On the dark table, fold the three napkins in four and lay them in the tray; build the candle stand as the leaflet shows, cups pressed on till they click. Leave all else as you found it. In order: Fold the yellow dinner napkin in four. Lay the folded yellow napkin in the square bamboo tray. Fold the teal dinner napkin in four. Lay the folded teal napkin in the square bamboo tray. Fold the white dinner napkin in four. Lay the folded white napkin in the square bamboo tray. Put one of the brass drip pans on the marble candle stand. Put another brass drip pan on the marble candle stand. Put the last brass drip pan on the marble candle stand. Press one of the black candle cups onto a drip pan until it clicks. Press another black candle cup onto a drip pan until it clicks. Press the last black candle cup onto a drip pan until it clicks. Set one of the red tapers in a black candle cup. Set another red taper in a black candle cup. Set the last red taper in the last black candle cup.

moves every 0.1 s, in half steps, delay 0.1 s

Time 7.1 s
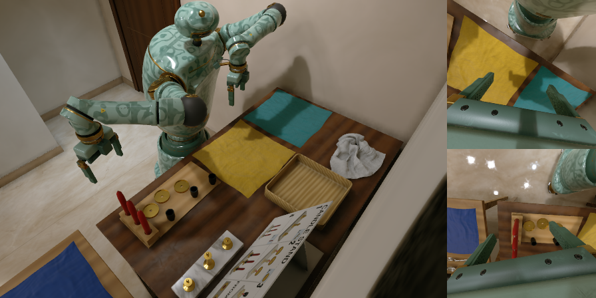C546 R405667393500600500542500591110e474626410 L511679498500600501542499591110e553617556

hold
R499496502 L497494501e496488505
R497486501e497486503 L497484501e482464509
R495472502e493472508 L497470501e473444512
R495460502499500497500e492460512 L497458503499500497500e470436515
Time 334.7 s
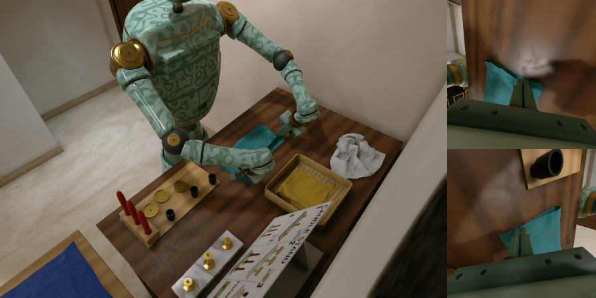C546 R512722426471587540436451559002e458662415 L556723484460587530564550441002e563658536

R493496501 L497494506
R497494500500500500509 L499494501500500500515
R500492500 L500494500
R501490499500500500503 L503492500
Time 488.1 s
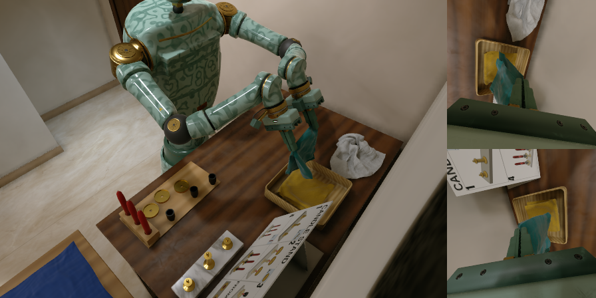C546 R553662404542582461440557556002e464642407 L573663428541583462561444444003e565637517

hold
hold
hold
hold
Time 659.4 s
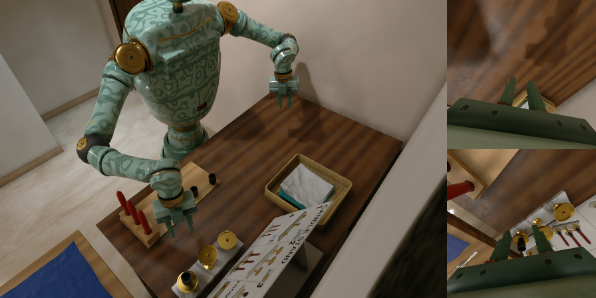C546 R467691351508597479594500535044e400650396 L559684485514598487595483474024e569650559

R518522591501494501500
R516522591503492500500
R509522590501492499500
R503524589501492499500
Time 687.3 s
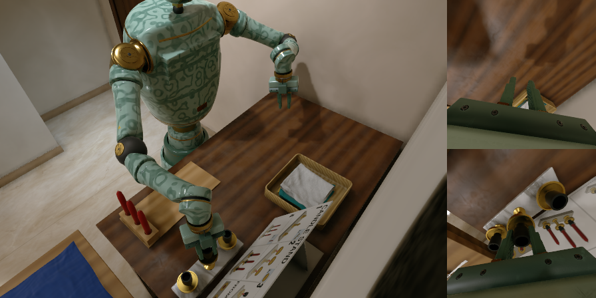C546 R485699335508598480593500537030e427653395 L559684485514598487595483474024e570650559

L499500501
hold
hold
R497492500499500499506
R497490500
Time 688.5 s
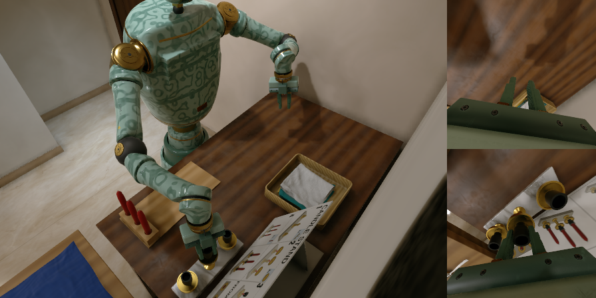C546 R485699335508598480593500536029e427653395 L559684484514598487595483474024e569650559

hold
hold
hold
hold
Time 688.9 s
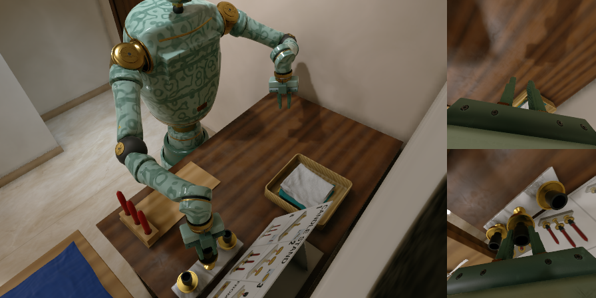C546 R485699335508598480593500536039e428653395 L559684485514598487595483474024e569650559

hold
hold
hold
R499488501
R499474501
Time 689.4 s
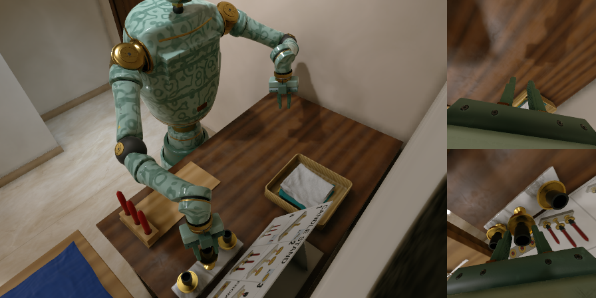C546 R485699335508598480593500536042e427653395 L559684485514598487595483474024e569650559

R496456504
R491446508
R474450513
R455460519500502500497
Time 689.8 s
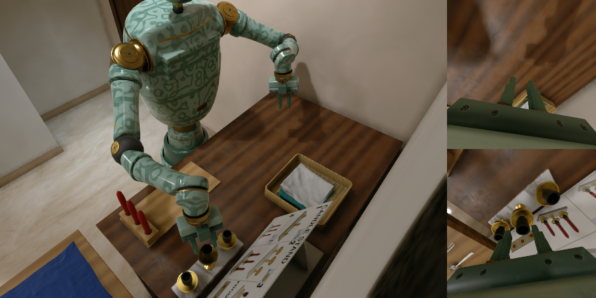C546 R483689336508598480593500536042e425651394 L559684485514598487595483474024e569650559

R437466525
R425472528
R424478529500502500500
R426482532
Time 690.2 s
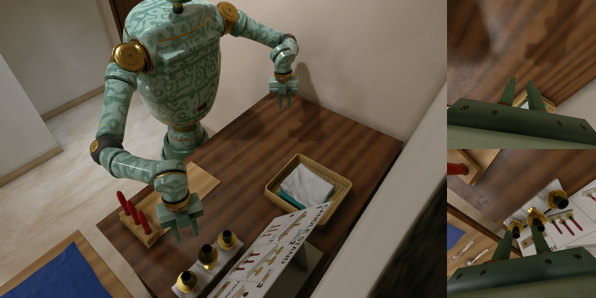C546 R469683342508597479594500535039e410650394 L559684485514598487595483474024e569650559

R428484531503502500500
R428486528503502500497
R426488529
R428488531501502501500
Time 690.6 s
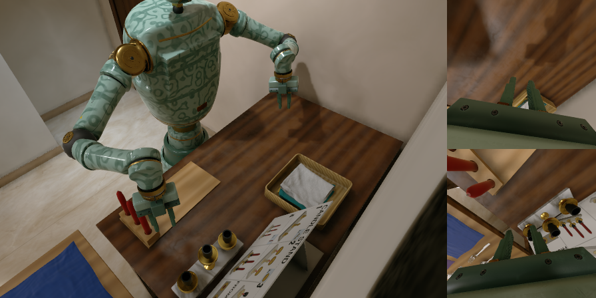C546 R454680348508597479594499534036e392645396 L559684485514598487595483474024e569650559

R431490534501504501500
R433492534
R446494533
R463496531
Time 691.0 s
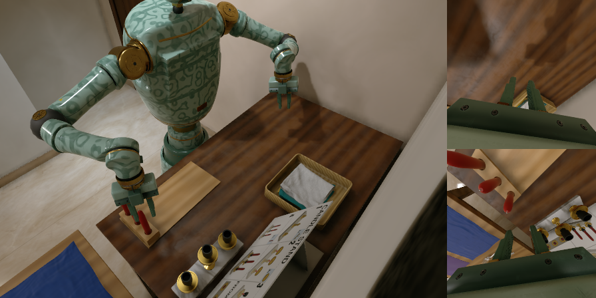C546 R439678355507598479595500532036e373630401 L559684485514598487595483474024e569650559

R472500528
R478508523
R484510515
R490506507
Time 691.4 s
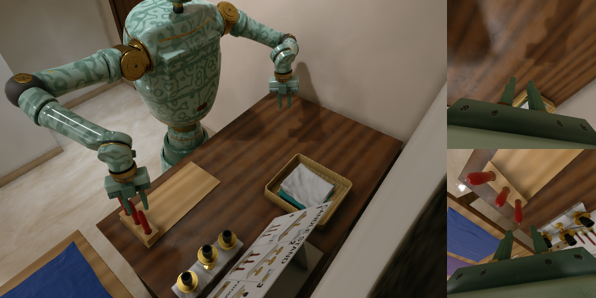C546 R433679361507598480595500532036e369604404 L559684485514598487595483474024e569650559

hold
hold
R500506500
R500516500
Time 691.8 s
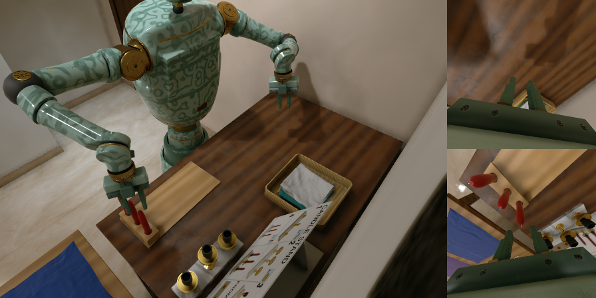C546 R433680361507598480595500532036e369602405 L559684485514598487595483474024e569650559

R500530500
R500542500
R500548500
R499550499
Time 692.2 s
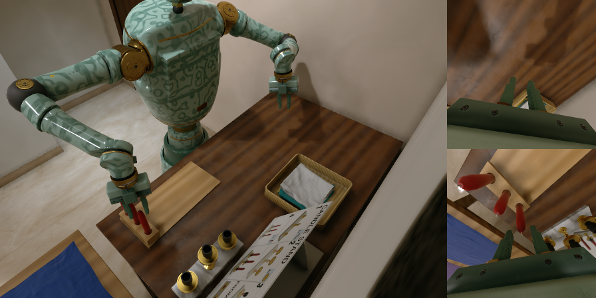C546 R433687361507598480595500532036e369607404 L559684485514598487595483474024e569650559

R499550499
R500546500
R501532501497502500500
R500520500
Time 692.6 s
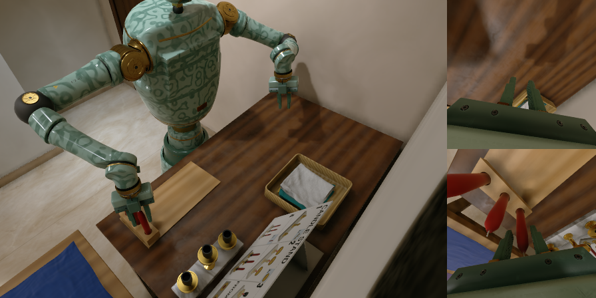C546 R433698361507598480595500532036e369616403 L559684485514598487595483474024e569650559

R500508500
R500502500
hold
hold
R501498501500500500497
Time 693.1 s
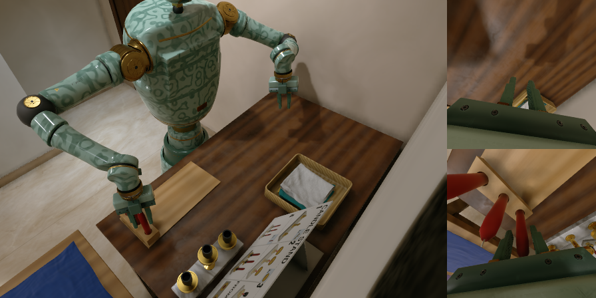C546 R433700361507598479595500531036e369619403 L559684485514598487595483474024e569650559

hold
R501500501500500500497
hold
R500498500500500500497
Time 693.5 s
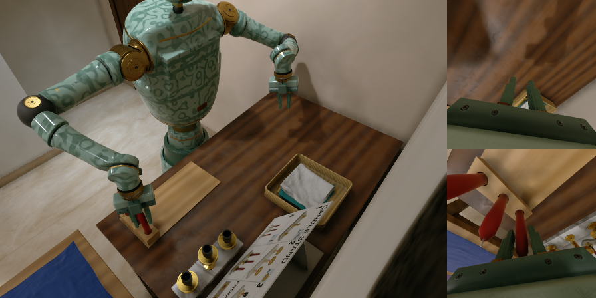C546 R433700361507598479595500531030e369620403 L559684485514598487595483474024e569650559

hold
R500498500500500500497
R499500501
R499500501500500500497
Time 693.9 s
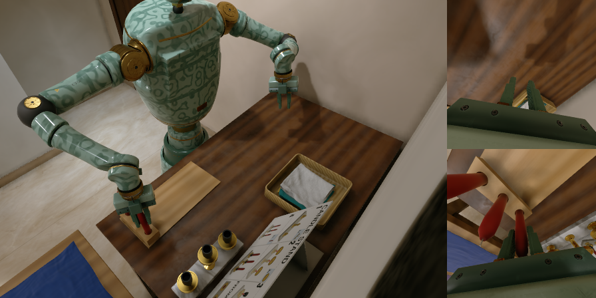C546 R433699361507598479595500531024e369620403 L559684485514598487595483474024e569650559

hold
R500498500500500500497
hold
R500500500500500500497
R499500501500500500497
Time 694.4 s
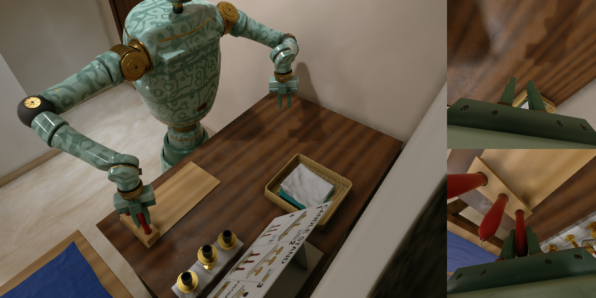C546 R433700361507598479595500531020e369620403 L559684485514598487595483474024e569650559

R499498501500500500497
hold
R500498500500500500497
hold
R500500500
hold
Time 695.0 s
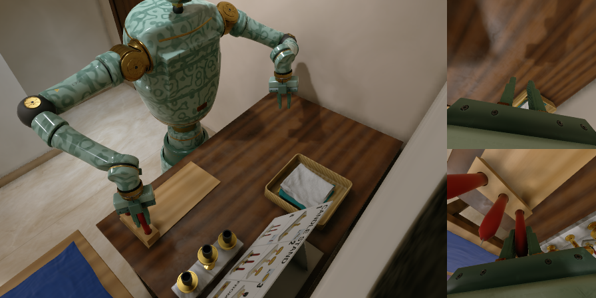C546 R433699361507598479595500531020e369620403 L559684485514598487595483474024e569650559

R500498500
R500490500
R500478503
R500460503
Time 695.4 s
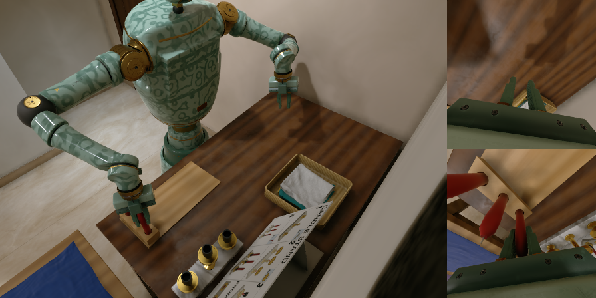C546 R433698361507598479595500531020e369619403 L559684485514598487595483474024e569650559

R500444500
R500436500500498500500
R501436499
R512442486
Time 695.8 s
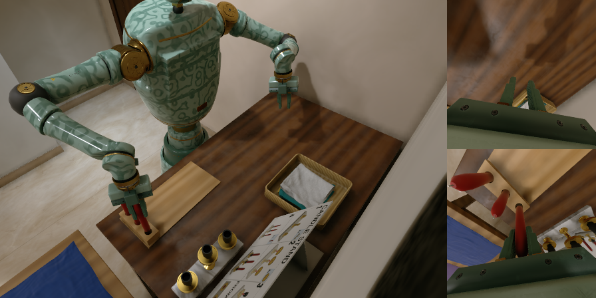C546 R433686361507598479595500532020e369610403 L559684485514598487595482474024e569650559

R525450474
R527464464501502499500e515632487
R527472462e539648483
R536476459
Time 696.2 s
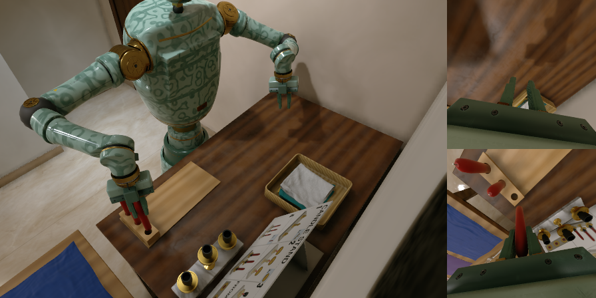C546 R438676355508598480595499531020e370621402 L559684485514598487595482474024e569650559

R542480457
R545482454
R543486452
R543488452
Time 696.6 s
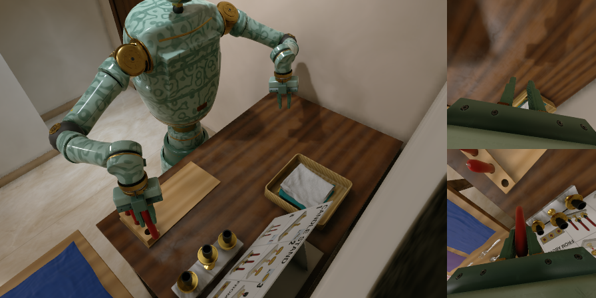C546 R447672345507598480595499531020e384639397 L559684485514598487595482474024e569650559

R543488452
R545490451
R546494450
R545498451
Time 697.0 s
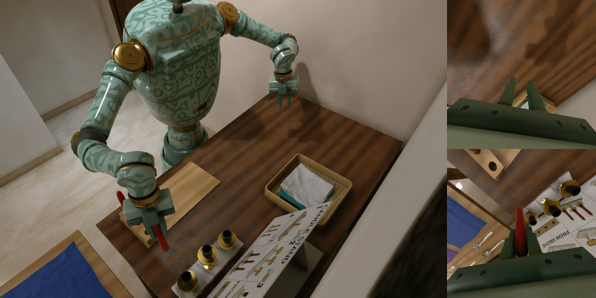C546 R457670334507598480595500531020e401642392 L559684485515598487595482474024e569650559

R545502451
R543506452e582492495
R542508457e581486497
R536510465e565480497
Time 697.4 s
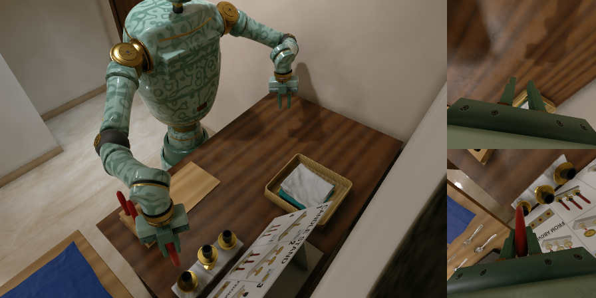C546 R466670323507598480595500531020e419640390 L559684485515598487595482474024e569650559

R524508476499500499500e543482499
R511504485
hold
hold
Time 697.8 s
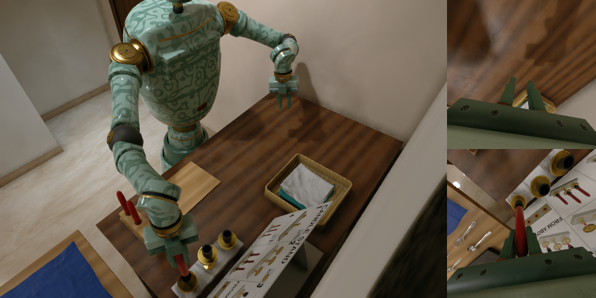C546 R470671319508598480595499531020e429636390 L559684485514598487595483474024e569650559

R500500500499500501500
R501508499
R500516497
R499520496
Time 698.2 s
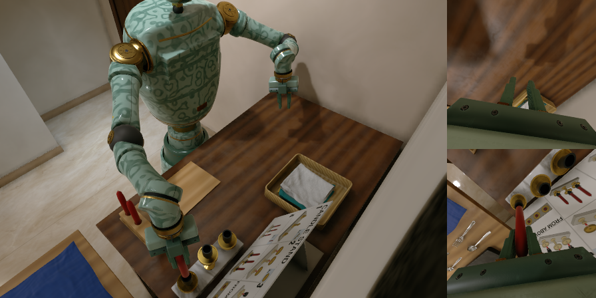C546 R471673318507598479595500531020e429636390 L559684485514598487595483474024e569650559

R499518496
R500510497
hold
hold
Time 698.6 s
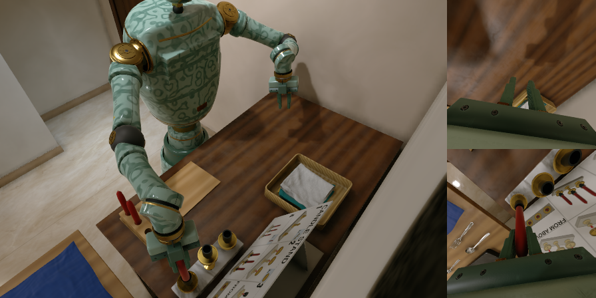C546 R471676317507598479595500532020e430637390 L559684485514598487595483474024e569650559

R499498501
hold
R498498504
R498498507
hold
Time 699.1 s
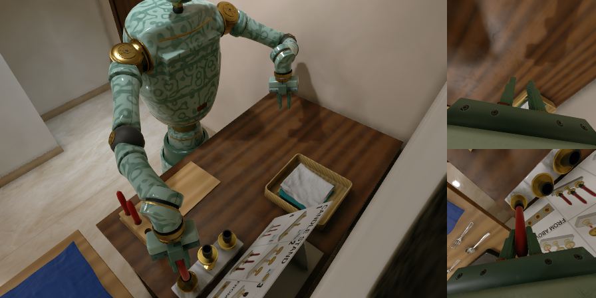C546 R471676318507598479595500532020e430637390 L559684485514598487595483474024e569650559

hold
hold
R498500504
R498502507
hold
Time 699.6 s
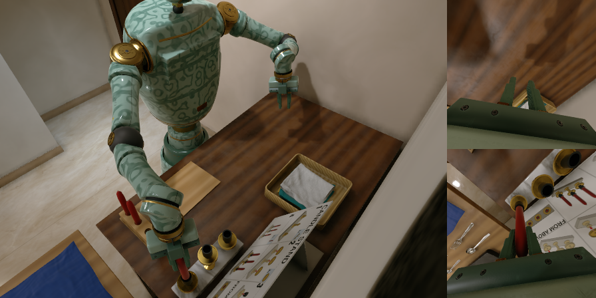C546 R470676319507598479595500531020e429638390 L559684485514598487595483474024e569650559

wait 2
R500500500
R500502500
R500506500
R499508501
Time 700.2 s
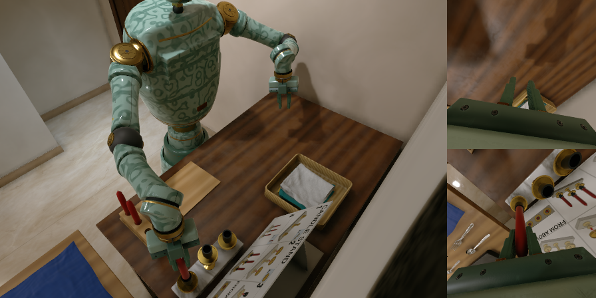C546 R471677319507598479595500532020e428639390 L559684485514598487595483474024e569650559

R499510501
R499512501
R499510501
R499510501
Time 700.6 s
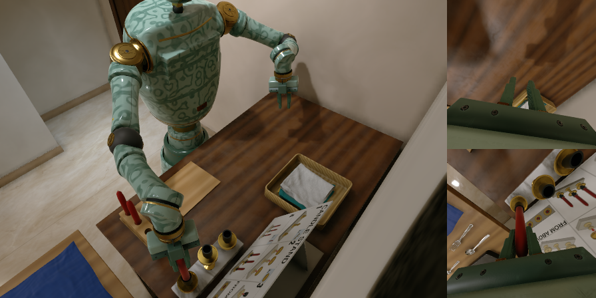C546 R471678319507597479595500532020e428639390 L559684485514598487595482474024e569650559

hold
hold
hold
R499510501
R499512501
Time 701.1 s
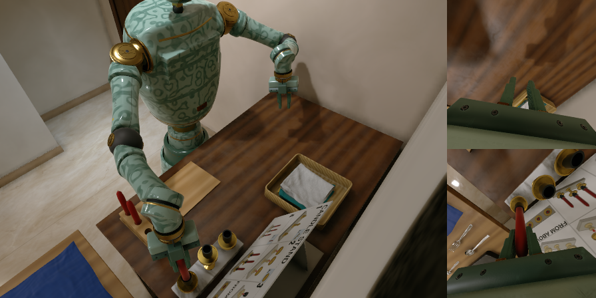C546 R471679319507597479595500532020e428640390 L559684485514598487595483474024e569650559

R499514501
R499514501
hold
hold
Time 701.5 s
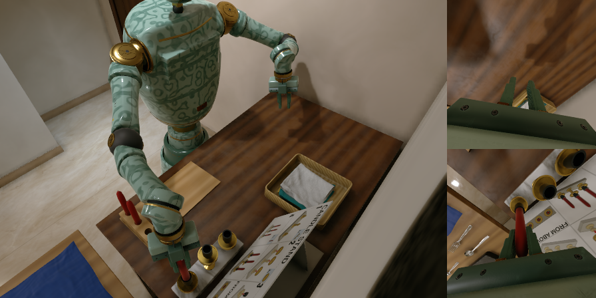C546 R471680319507597479595500532020e428640391 L559684485514598487595483474024e569650559

hold
R500510500
hold
R499512501
R499516501
